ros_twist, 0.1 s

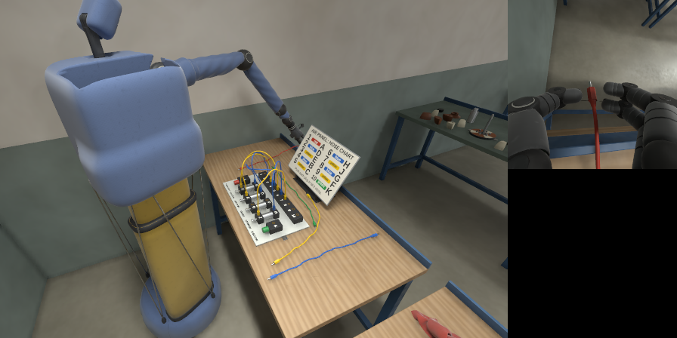R -197 -1160 879, -39 -40 -83, -88 43 21, 31, tips 0 -27 159, 15 26 160, -15 26 160. Base. Camera -1072 355 1847, 56 -60 -57, -74 -67 -2

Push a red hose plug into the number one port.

twist: {linear: {x: -0.001, y: 0.015, z: -0.037}, angular: {x: 0.00, y: 0.00, z: 0.00}}
gripper: {position: 0.031}
thumb: {thumb_x: 0.000, thumb_y: 0.000, thumb_z: 0.000}
index: {index_x: 0.000, index_y: 0.000, index_z: 0.000}
middle: {middle_x: 0.000, middle_y: 0.000, middle_z: 0.000}
cmd_vel: {linear: {x: 0.000, y: 0.000}, angular: {z: 0.00}}
